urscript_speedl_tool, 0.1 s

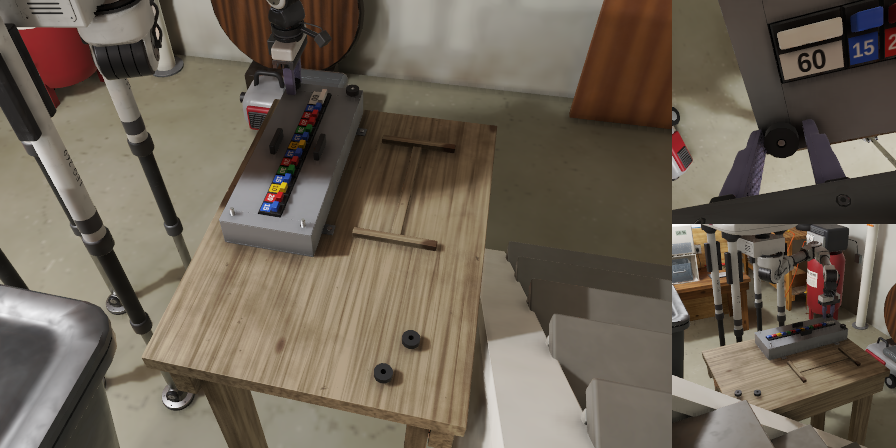R -124 780 1134, 0 100 0, -23 0 -97, 36. Base. Camera 856, -3 74 67, 100 4 0

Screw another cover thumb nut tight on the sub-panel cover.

speedl(in_tool([0.000, 0.000, 0.000, -0.04, 0.00, -2.27]), a=5)
rq_move(171)
set_base([0.000, 0.000, 0.00])
